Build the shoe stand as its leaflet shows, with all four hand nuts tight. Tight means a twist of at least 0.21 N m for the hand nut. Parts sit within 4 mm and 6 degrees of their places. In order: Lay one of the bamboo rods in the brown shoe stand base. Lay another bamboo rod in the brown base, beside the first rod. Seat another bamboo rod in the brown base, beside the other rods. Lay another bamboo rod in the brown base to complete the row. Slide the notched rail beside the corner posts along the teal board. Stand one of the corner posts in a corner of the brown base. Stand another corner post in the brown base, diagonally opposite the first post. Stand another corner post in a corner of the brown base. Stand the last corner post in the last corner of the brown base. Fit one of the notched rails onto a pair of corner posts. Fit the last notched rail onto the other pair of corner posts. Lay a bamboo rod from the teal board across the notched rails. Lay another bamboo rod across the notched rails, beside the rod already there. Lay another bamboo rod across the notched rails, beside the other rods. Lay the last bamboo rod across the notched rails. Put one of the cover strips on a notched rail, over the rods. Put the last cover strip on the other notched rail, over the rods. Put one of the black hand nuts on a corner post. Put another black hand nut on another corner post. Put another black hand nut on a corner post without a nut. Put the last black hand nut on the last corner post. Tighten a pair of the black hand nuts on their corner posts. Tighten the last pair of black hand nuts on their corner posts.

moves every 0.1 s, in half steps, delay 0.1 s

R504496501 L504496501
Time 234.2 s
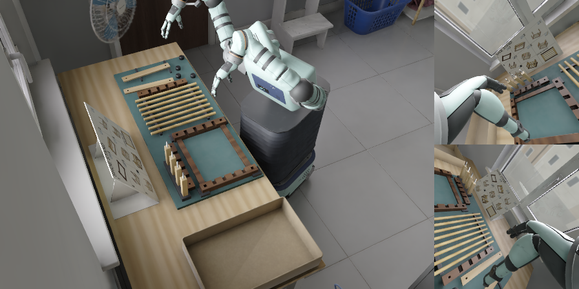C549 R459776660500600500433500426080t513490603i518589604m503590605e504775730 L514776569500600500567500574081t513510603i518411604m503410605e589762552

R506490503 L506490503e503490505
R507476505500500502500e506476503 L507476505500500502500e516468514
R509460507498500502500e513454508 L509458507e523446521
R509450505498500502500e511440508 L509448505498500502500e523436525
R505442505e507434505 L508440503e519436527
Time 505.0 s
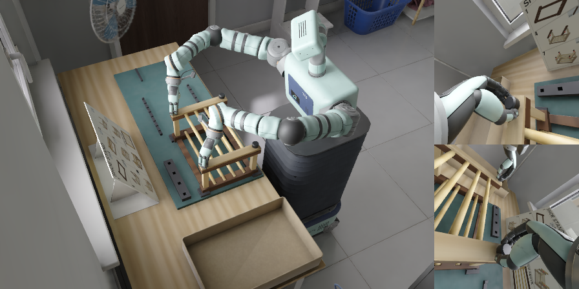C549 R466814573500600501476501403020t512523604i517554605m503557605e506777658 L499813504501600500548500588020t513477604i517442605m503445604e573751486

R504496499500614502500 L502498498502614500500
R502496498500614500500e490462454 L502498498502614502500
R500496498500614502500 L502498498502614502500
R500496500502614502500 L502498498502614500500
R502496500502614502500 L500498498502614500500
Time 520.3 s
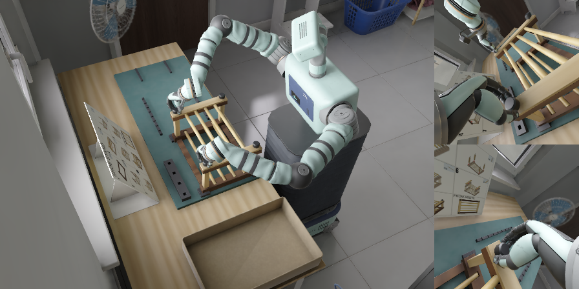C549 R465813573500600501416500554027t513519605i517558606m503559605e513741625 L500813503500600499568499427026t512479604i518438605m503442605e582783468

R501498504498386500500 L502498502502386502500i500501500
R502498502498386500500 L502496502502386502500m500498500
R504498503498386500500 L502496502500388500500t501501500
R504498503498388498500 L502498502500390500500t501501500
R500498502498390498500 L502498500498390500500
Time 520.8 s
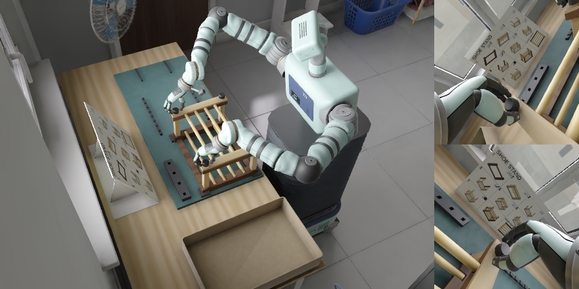C549 R466813573500600501413501451033t513516605i518562606m503562605e510752653 L499813504501600501597499525031t512482604i518438605m503438605e584771467

R500498502498388500500e484566514 L502496498498388500500t500501500
R500496502498386500500 L502496500496386499500
R502498502498386498500 L502496500496386497500
R504498499496412497500 L502494500496412499500
R505496497496456497500 L504492501498458500500
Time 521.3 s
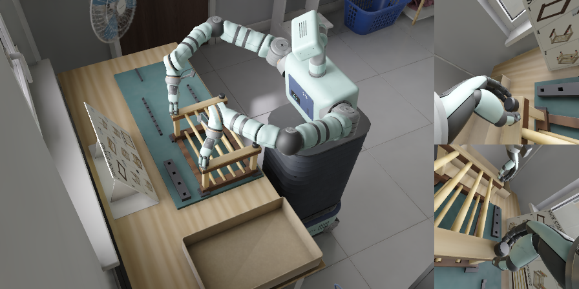C549 R465813574499600502501502400033t513516605i518562606m503562605e506767655 L499813504500600501525499597033t513483604i518438605m503438605e569757487

L506494499
hold
L504496499498500500500
L502498500
hold
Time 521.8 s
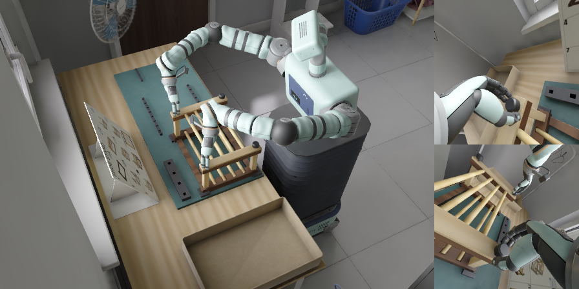C549 R466813573500600500520500402033t513516605i518562606m503562605e505770652 L499813504500600500507500600033t513483604i518438605m503438605e566755493

hold
hold
R505498497 L505498497
R505498497 L505500497
hold
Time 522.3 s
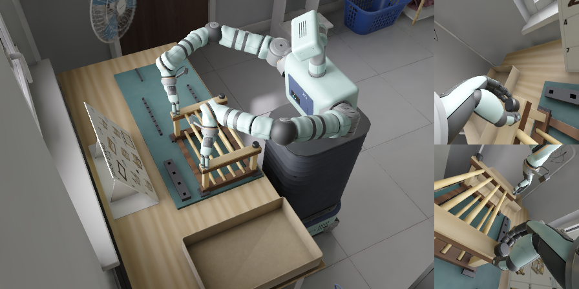C549 R465813573500600500520500402033t513516605i518562606m503562605e505770652 L499813504500600500507500600033t513483604i518438605m503438605e566755493

hold
hold
Rt500506500i500494500m500495500 Lt500495500i499505500m500505500
hold
R504498501500502500500t500506500i500494500 L504498499500502500500i500505500m500505500
Rt500501500i500498500m501500500 Lt500496500i500504500m500504500
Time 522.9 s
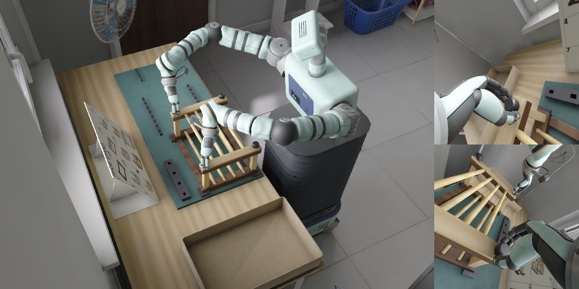C549 R466814573500600500520500402026t513520605i518558606m503559605e505770652 L499813504500600500507500600026t513480604i518441605m503441605e566755493

R502498498500502500500t500507498i499495498m501499499 L504498501502502500500t500495499i500504499m500501500
R502496498500510500500t501514496i499490497m500497499 L502498500502510500500t501490498i500507498m500502499
R502496498502550500500t502519494i499488496m500495498 L502498498500550500500t501487496i500509497m500502498
R504496501502590502500 L504498499500590500500t501488497
R506494499500606502500i500487497m500495499e525444528 L506496499502606502500t501486496i499511497m501504499
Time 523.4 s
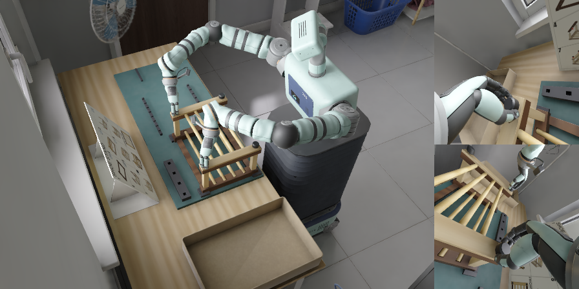C549 R465814573501600501502501400021t512523604i518556605m503557604e506768654 L499814504501600500524500597022t513478604i518443605m503444605e569757488

R506494497498610502500i500487496 L506496497502610502500t501484496i499513497m501506499
R505496497498608502500 L505496497502610502500t501483495i499514496
R502496498500608502500 L502496498500610502500
R502496500500612500500 L502496498500610502500
R500496500500614502500e496456411 L502496498502612500500
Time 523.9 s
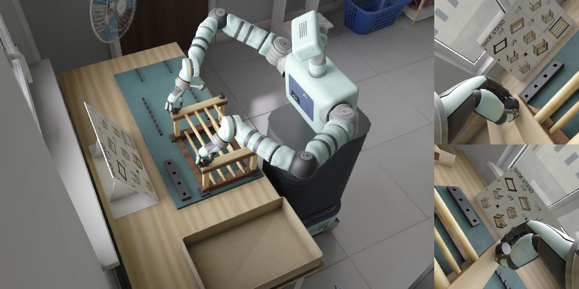C549 R466814573501600500416501445020t511523604i519556605m503556605e510754655 L499814504501600499595500530021t513477604i518443605m504445605e583771468

R500496500502614502500 L502496498502614500500
R502494500504614501500 L502496498502614502500
R502496500504616501500 L502496500502614502500
R502496500502616502500t505517494 L500496502502614500500
R502494500502614500500 L501496504502614500500
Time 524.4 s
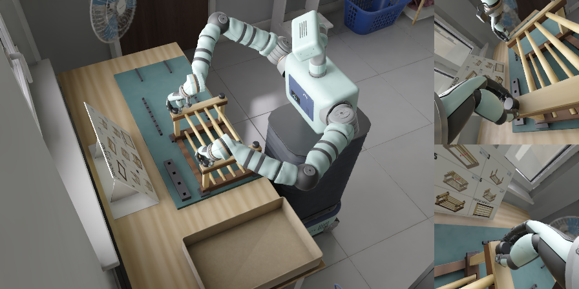C549 R465814573501600499412501548020t511523604i519556605m503556605e511744629 L500814503500600499572499431021t513478604i518444605m504445605e584782467

R502494502502610498500 L501494506500612500500
R502494500502574500500e517520420 L501494504500576500500
R504494499502530502500 L503494505500530500500
hold
R506494501500500500500 L506494503t500488497i499510497m500503499
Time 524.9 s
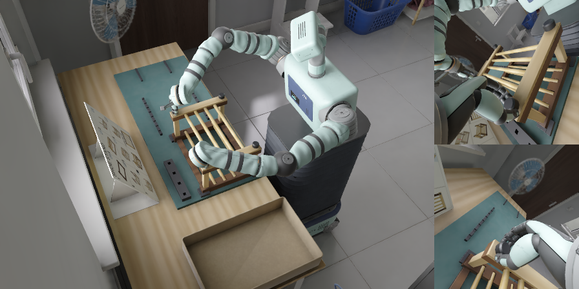C549 R465814573500600500470500595020t513523604i519556605m503556605e516745607 L499814503499600501504501400021t513478604i518444605m504445605e569782481

hold
hold
R502494502
R501492504 L505494505
hold
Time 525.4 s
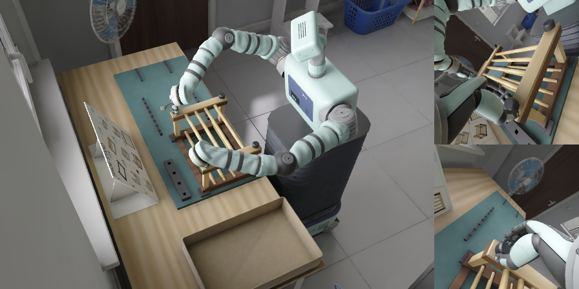C549 R465814573500600500470500595020t513523604i519556605m503556605e516745607 L499814503499600500504500400021t513478604i518444605m503445605e569782481

hold
R504494503t503515496i498489497 L504492503500498500500t500488497i500509498m500502499
R503494505500492500500t501507499i499495499m500498499 L503492505500490500500t500495499i500504499m500501500
R503494505500452500500t500499500i501500500m500501500 L504494503500450500500t500501500i500499500m500499500
R504494503500408500500i501501500 L506496501500408500500
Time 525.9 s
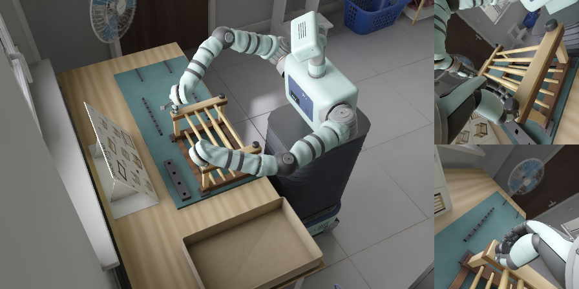C549 R465814573500600500463500593021t513522604i518557605m503556605e515743611 L499813504500600500513500401022t512478604i518443606m503444605e573783477

R506494501500390500500t500499500i501502500m500502500 L506496501500390500500t501502500i500498500m500498500
R506496501500386500500t499499500i500502500m500502500 L504496501502386502500t501502500i500498500m500498500
R502498502498386500500t499497500i500503500m500504500 L502498502502386502500t501504500i500496500m500497500
R502498502498386500500i500503500 L502498502502386500500t500503500m500495500
R502498502498386500500 L502498502502388500500
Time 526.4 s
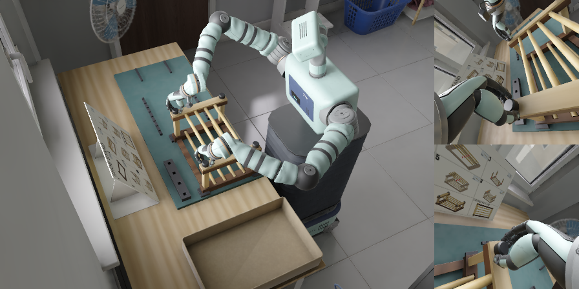C549 R465813573500600501403500526027t513520604i519560605m503559605e511743634 L499813504500600499587499451028t513481605i518440606m503441605e586780465

R502498502498386498500t500498500e498544591 L502498502500388502500m500498500
R502498502498388498500i499500500m500501500 L502496500500388502500
R502498502498388500500 L502496500500390502500
R501500504498388500500e489564533 L502498500498388500500
R500498502498388498500 L500498500498386498500
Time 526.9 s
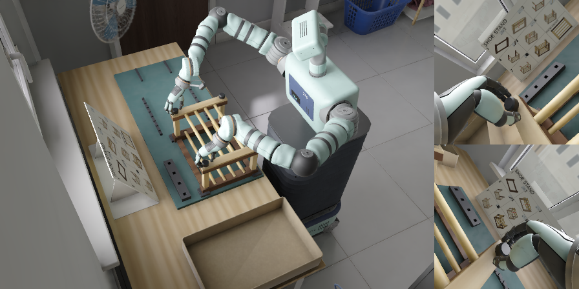C549 R466813573500600502431501427032t513517604i518562605m503561605e510755657 L500813504500600501586499551033t513483605i518438606m503437605e581766471

R500498502498388498500 L500496500496386497500
R502498500496392497500 L502494500496392499500
R504498499496428497500 L504492501496430499500
R506496497498472498500 L506492501498474500500
hold
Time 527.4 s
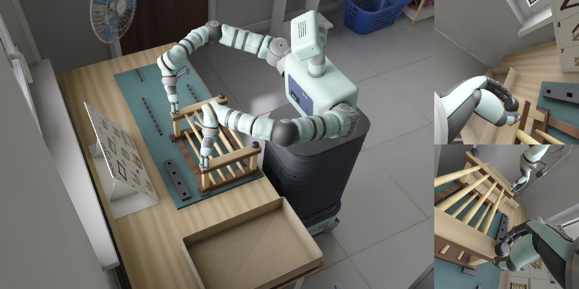C549 R465813574499600500517500402032t513517604i518562605m503562605e505769653 L499813504500600500509500600033t513483605i518438606m503437605e567755492

hold
R504498499
hold
hold
L502498498
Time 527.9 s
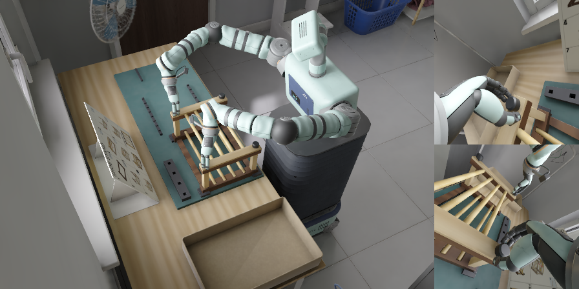C549 R465813573500600500520500402032t513517604i518562605m503562605e505770652 L499813504500600500507500600033t513483605i518438606m503437605e566754493

hold
R505498497
hold
hold
hold
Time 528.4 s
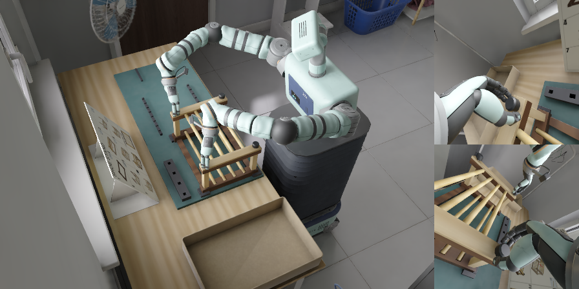C549 R465814573500600500520500402032t513517604i518562605m503562605e505770652 L499813504500600500507500600033t513483605i518438606m503437605e566755493

Rt500504500i500495500m500495500 L504498499t500495500i500506500m500505500
L504500499
R504498501500502500500t500504500i500494500 L504500501500502500500t500495500i500506500m500505500
Rt500504500i500496500m500496500 Lt500495500i500500499m500505500
R502496500500502500500t500501500m500499500 L504498501500502500500t500494498i500505498m500502499
R502496500500510500500t501508498i499494498m500498499 L502498498500510500500t500489497i499510498m500502499
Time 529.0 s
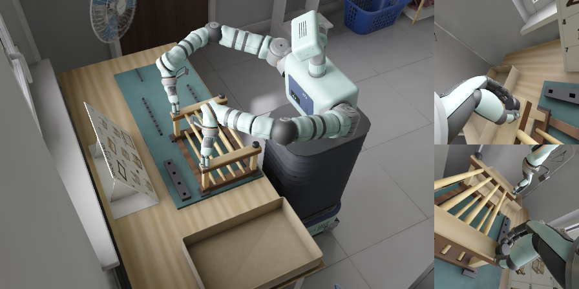C549 R466814573500600500519500402024t513520604i518556606m503557605e505770652 L499813504500600500508500600024t513479605i518442606m503443605e566755493

R504496501500550502500t501515496i499490497m501496498 L502498498500548500500t501485496i499513497m500503498
R504496499502590502500t502518495i499489496m501495498 L504496499500590500500t501486496
R506494497500606502500t502515496i500491497 L506496497502608500500t501484495i499513496m500504498
R506494497498608502500t502516496i499490497e518442504 L506496497502610502500i500514496
R504496499498608500500t502516495i499491497m500495498 L505496497502608502500t501483495i500515496m501505499
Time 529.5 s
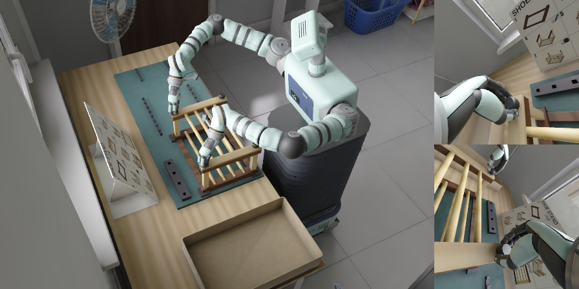C549 R466814573500600501454501411020t512522604i518554605m504556605e510759658 L499814504501600500568499573021t513477604i517443605m503445604e578764475

R502496498500610500500 L502496498500608502500
R500494498500612502500t503516495 L502496498500610502500
R500494500500614502500e496456411 L502496498502612500500
R500494500502614502500 L502496498502614500500
R502494500504614503500 L502494498502614502500
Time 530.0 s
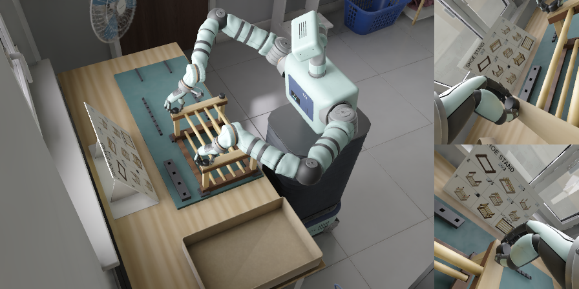C549 R465814573501600499400501496020t513523604i517555605m504557604e510747641 L500814504501600499598498478020t513477604i519443606m504445605e587777465

R502494500504614501500 L502496500502614502500
R502494500502616500500 L502496500502614500500
R502494502502616500500 L501496504502614500500
R502494502502610500500 L501494506500612500500
R504492501502574502500e517518420 L501494506500576502500t502484495i498513496m500503499
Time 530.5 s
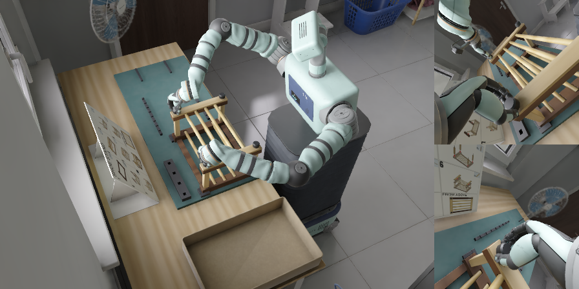C549 R465814573501600499449501586020t513523604i517555605m504557604e514744611 L499814503500600500527500404020t513477604i519443606m504445605e572783477

R504492501502530502500e510510455 L503494506500530500500
R506492501t502513496i500491497m500495499 Le485502520
R506494501500500500500t501509497i500494498m500496499 Lt502488497i499511497m500502499
hold
hold
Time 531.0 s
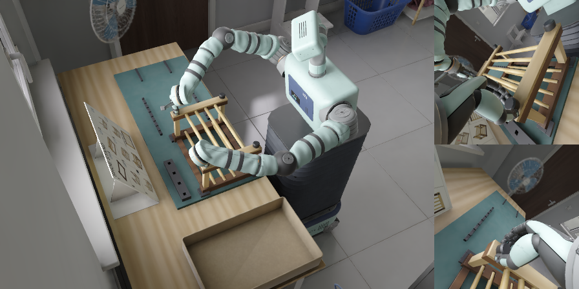C549 R465814573500600500470500595020t513522604i518554605m503557605e516745607 L499813504499600500504500400021t513478604i517443606m503445605e569783481

Lt501488497i500511497
R504494503
R503494505
hold
hold
R504494503t501509498i500495499m500497499 Lt501489497i499509497
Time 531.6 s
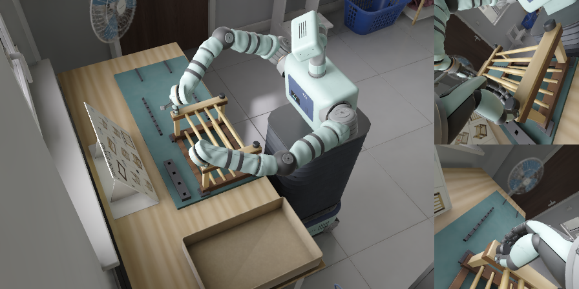C549 R465814573500600500470500595021t513522604i518554605m503556605e516745607 L499813504500600500504500400021t513478604i518443606m503445605e569783481

R504492503500490500500t501504500i500498500m500499500 L504494503500490500500t500495499i500504499m500501500
R501494504500450500500t500499500i500501500m500501500 L504494503500450500500t500501500i500499500m500499500
R504496503500410500500t500499500 L506496501500408500500t500501500i500499500
R506494501500390500500t499498500i500502500m500502500 L506494499500390502500t501502500i500498500m500498500
R506494501498386500500t499498500i500502500m500503500 L504496501502386502500t501502500i500498500m500498500
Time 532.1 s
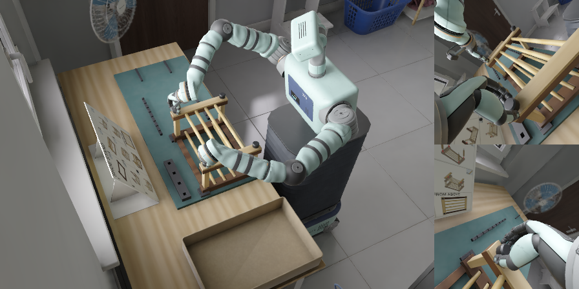C549 R465814573500600501423500564024t513520604i518556605m503558605e513741622 L499813503500600499558499419025t513480604i518441606m503443605e581784469

R504496503498386500500t499498500i500503500 L502498502502386502500t501504500i500495500m500495500
R502498502498386500500 L502498502502386500500t500504500i500496500m500495500
R502500502498384500500 L502498502502386500500t499502500i500498500
R502498502498384500500 L502496502500388502500
R502498502498388500500i500502500m500501500 L502496502500390502500
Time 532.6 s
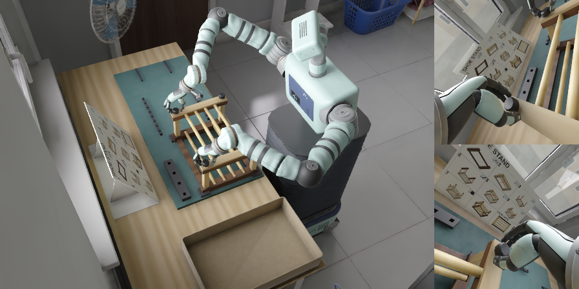C549 R466814573500600501404501472029t512518604i518559605m503560605e510748646 L500813504501600500600499502033t513484604i518437606m503438605e587776465

R502498502498390500500t500499500 L500496502500390502500
R502498502498388500500i500502500m500502500e490562531 L500496500498388500500
R500496502498388498500 L502496500498386498500
R500496502498386498500i500501500 L502496500498386498500
R502496498496390497500 L502496500496392499500
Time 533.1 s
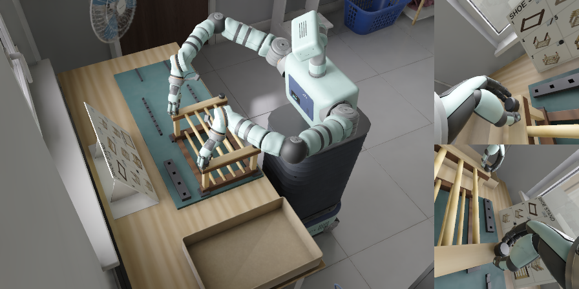C549 R465813574500600502477502403032t512517604i518561605m503562605e509762658 L499814504500600502547498588033t513483604i518437606m503438605e574762479

R504498499496428497500 L504494501496430499500
R506498497498472500500 L504492501498474500500
R508496497500494500500
L506496499
hold
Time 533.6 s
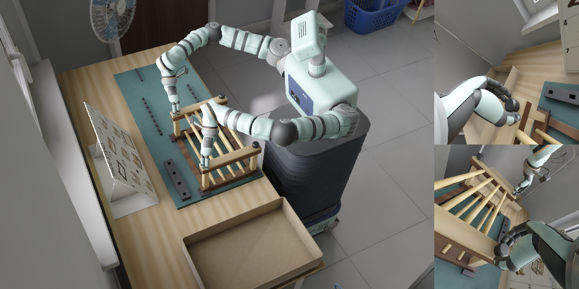C549 R466813573500600500520500402032t512517604i518562605m503562605e505770652 L499813504500600500507500600033t513483604i518437606m503438605e567756492

hold
L502498500
hold
R505496497 L504498499500498500500
L505498497
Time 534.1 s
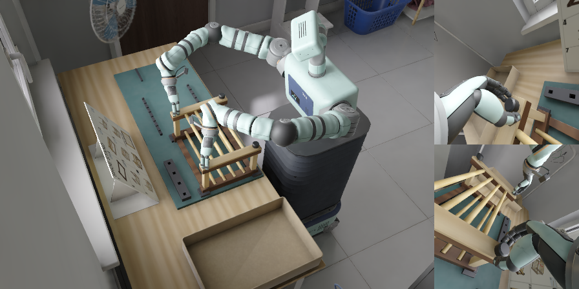C549 R466814574500600500520500402032t512517604i518562605m503562605e505770652 L499813504500600500507500600033t513483604i518437606m503438605e566756492

L505498497500500500500
hold
hold
R502498498t500501500i500499500m500499500 L504498501t500497500i499504499m500502500
Rt500504500i500496500m500496500 L504498501500502500500t500494500i499507499m500505500
R504498501500502500500
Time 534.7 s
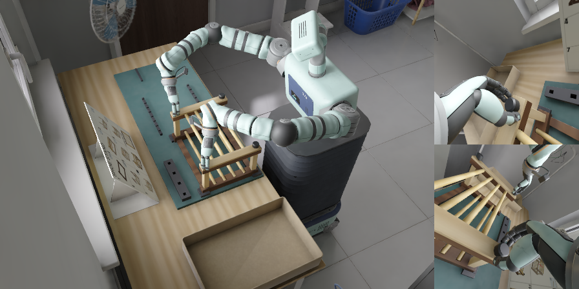C549 R465814573500600500520500402031t512518604i518561605m503562605e505770652 L499814504500600500507500600031t513482604i518439605m503438605e566756492

Rt500504500i500496500m500496500 L502498498500502500500t500495500i500504500m500505500
R504496501500502500500t500503500i500496500m500496500 Lt500499500i501500500m501500500
R502496498500510500500t500499500i500501500m500498500 L504498501500510500500t501492498i500504499m500501499
R502496498502550500500t501505499i499497499 L504498501502550500500t501486496i500509498m500503499
R504496501502590502500t502513497i499493498m500498499 L504498499502590500500t502482494i499512496m500505498
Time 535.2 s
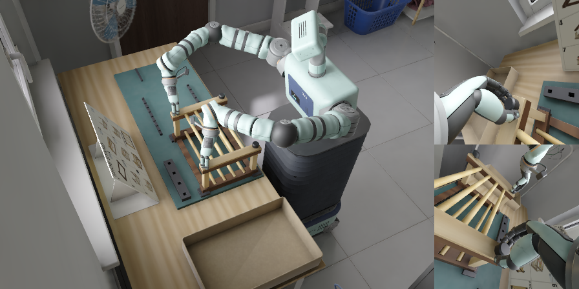C549 R465814573500600501510501401025t512520604i518558605m503557605e505770652 L499814504501600500517500599023t513478604i518442605m504443605e567756491

R506494499500606502500t502518495i499489497m500496498e523444527 L506496497500606502500t501484495i499513496
R506494497498608502500 L506496497500608502500t501483495i499514496m500506498
R505494497498608502500t502516495i500487497m500494498 L505496497502608500500
R502494498498610502500 L503496496502610500500
R502494498500612502500 L502496498502612502500m501504499
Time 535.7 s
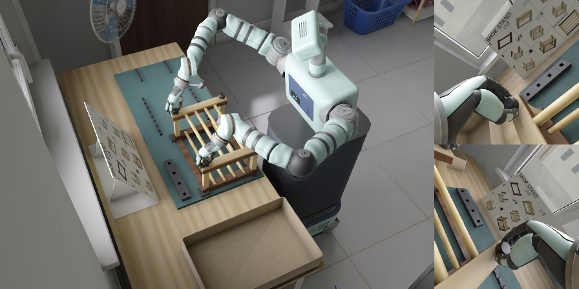C549 R466814573501600501422501437020t511523604i518557605m503556604e510756657 L500814504501600500591499540021t513477604i518443605m503444604e581768471

R502494498502614502500t503516495e496456411 L502496498502612502500
R500494498502614502500 L502496498502614502500
R500494498502614502500 L502496498502614502500
R500494500502614502500 L502496500502614502500
R502494502502616500500 L502496502502614500500
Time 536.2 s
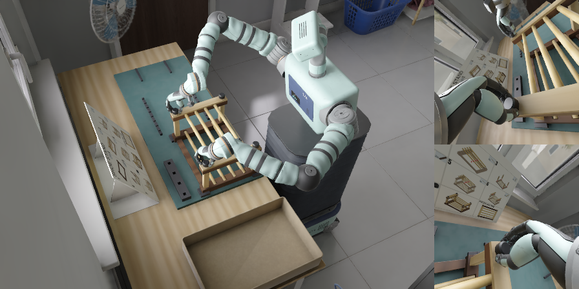C549 R465814573501600499407501538020t511523604i519556605m503556604e510745635 L500814503500600499580499439021t513477604i518443605m504444605e586781465

R502494502502616500500 L501496504500614500500
R502494502504612501500e523516378 L501494506500610500500
R502494500502574500500 L501494506500576500500
R504492499500528502500t504517495 L503496505500530500500
Rt504515496i498489497m501496499 L505494505498506500500
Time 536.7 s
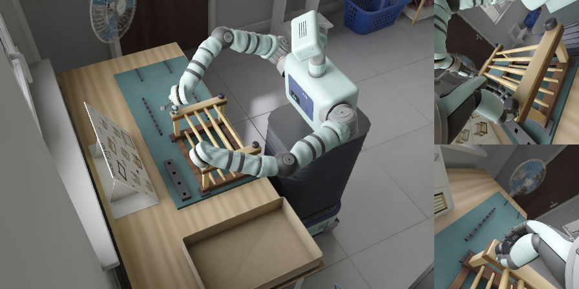C549 R465814573500600499469501595020t511523604i519556605m503556604e515745608 L499814503499600501504501400021t513477604i518443605m504444605e570782480

Rt504511497i498492497m501497499 L506494503t499488496i500510497m500503499
Lt499489497
Rm500497499
Ri500491498
R501492504 L503494505
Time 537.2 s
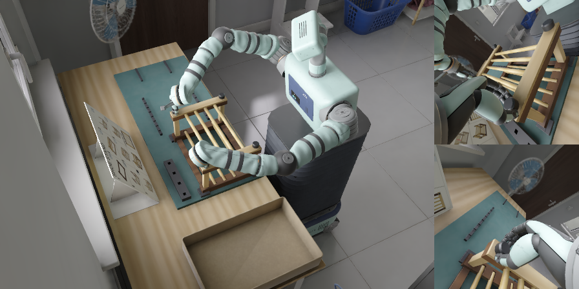C549 R465814573500600499470500595021t513523604i517557605m504556605e515745607 L499814503499600500504500400021t512477604i518443605m504444605e569782481

hold
hold
L506494503
hold
hold
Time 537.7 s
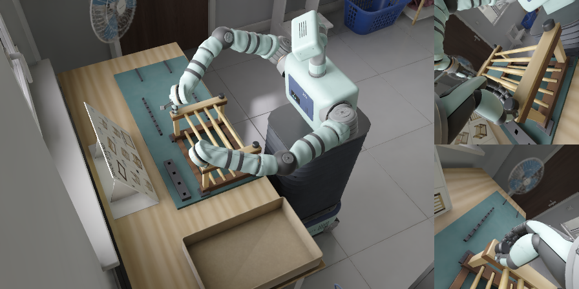C549 R465814573500600499470501595021t513523604i518557605m503556605e515745607 L499814503499600500504500400021t512477604i518443605m504444605e569782481

Rt501507499i500494499m500498500 L504494503500498500500t501493499i499506499m500502500
R504494503500492500500t500501500i500499500m500499500 L503492505500490500500t500499500i500501500m500501500
R504494503500452500500t500499500i500501500m500501500 L504494503500450500500t500501500i500499500m500499500
R504494503500408500500t500499500i500502500m500502500 L504496501500408500500t500501500i500498500m500498500
R506494501500390500500t500498500i500502500m500503500 L506494499500390500500t500501500i500498500m500497500
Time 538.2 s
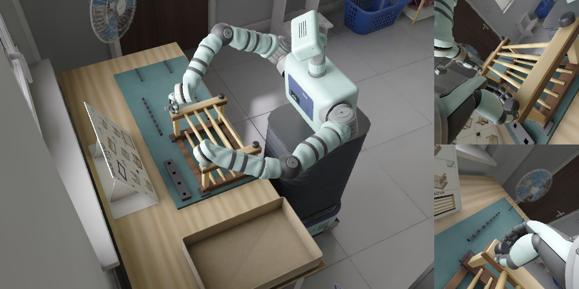C549 R465814573500600500447500585024t513521604i518558606m503557605e515743611 L499813504500600499530499405024t512479605i518442605m504443605e573783477

R506496503500386500500t500498500i500503500m500503500 L506496501502386502500t500502500i500497500m500497500
R502500502500386500500t500497500i500503500m500503500 L502498502502386502500t500503500i500497500m500497500
R500500502498386500500 L500498502502388502500i500498500
R502498502498386500500t500498500 L500498502502388502500
R503498505498386500500m500501500 L502498502502386502500t501502500
